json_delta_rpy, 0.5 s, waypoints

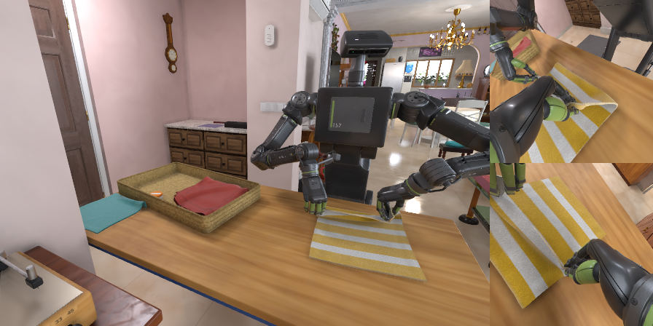R 373 -49 850, -30 -1 -95, 83 49 -26, 0, tips 15 43 124, 22 52 126, 5 49 125, -12 47 121, -28 49 109. L 318 180 865, -15 6 -99, 30 96 1, 0, tips 15 -39 126, 21 -50 126, 8 -50 127, -13 -47 122, -27 -49 110. Base. Camera 1204 81 1295, -84 -44 -31, -46 89 -1

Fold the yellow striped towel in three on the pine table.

{"right": {"position": {"x": -1.9, "y": 0.0, "z": -4.5}, "rotation": {"roll": 0.2, "pitch": -0.3, "yaw": -1.3}, "thumb": {"thumb_x": 3.3, "thumb_y": 29.6, "thumb_z": -15.5}, "index": {"index_x": -3.2, "index_y": -21.0, "index_z": -9.7}, "middle": {"middle_x": 0.6, "middle_y": -8.3, "middle_z": -4.4}, "ring": {"ring_x": 0.0, "ring_y": -0.1, "ring_z": 0.0}, "little": {"little_x": 0.1, "little_y": 0.5, "little_z": 0.0}}, "left": {"position": {"x": -11.6, "y": -2.3, "z": -0.2}, "rotation": {"roll": -0.4, "pitch": -1.3, "yaw": -6.1}, "thumb": {"thumb_x": 4.9, "thumb_y": -36.0, "thumb_z": -17.3}, "index": {"index_x": -2.0, "index_y": 19.7, "index_z": -8.5}, "middle": {"middle_x": -2.8, "middle_y": 11.4, "middle_z": -6.1}, "ring": {"ring_x": 0.0, "ring_y": -0.8, "ring_z": -0.1}, "little": {"little_x": 0.1, "little_y": -0.4, "little_z": 0.0}}, "base": {"forward": 0.0, "left": -0.1, "turn_left": 0.0}}
